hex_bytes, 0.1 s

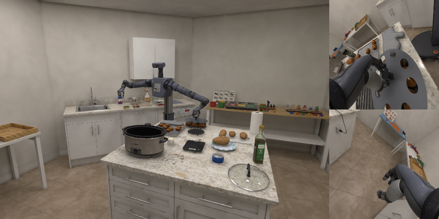R -593 427 2629, 0 100 0, -50 0 -87, 22, tips 15 21 124, 15 73 126, 7 43 74, -10 40 66, -21 39 59. L 370 590 2185, 0 100 0, 99 0 -14, 22, tips 16 -28 124, 24 -65 125, 6 -66 125, -10 -43 56, -22 -42 51. Base. Camera 715, 0 22 97, 100 0 0

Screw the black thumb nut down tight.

800800800800800800C588008008008008008008008008008008008008008008007F98038027F97F26DDBDD80180F7FF7F97F07FC8007EF7FF800800800800800800800800800
